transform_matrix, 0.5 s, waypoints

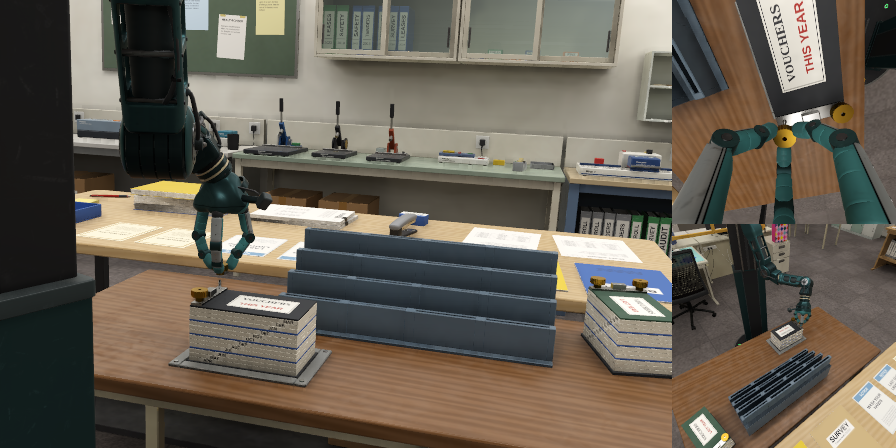R 437 229 154, 0 0 -100, -91 42 0, 21, tips 0 -17 152, 17 10 152, -17 10 152. Base. Camera -414 -603 461, 81 56 -19, 58 -82 4
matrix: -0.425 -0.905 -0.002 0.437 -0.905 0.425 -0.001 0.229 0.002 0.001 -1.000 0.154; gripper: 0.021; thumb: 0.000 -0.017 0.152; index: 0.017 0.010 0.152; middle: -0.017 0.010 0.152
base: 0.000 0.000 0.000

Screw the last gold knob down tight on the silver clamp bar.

matrix: -0.421 -0.907 0.002 0.437 -0.907 0.421 0.000 0.229 -0.001 -0.002 -1.000 0.143; gripper: 0.007; thumb: 0.000 -0.010 0.149; index: 0.010 0.004 0.148; middle: -0.009 0.004 0.148
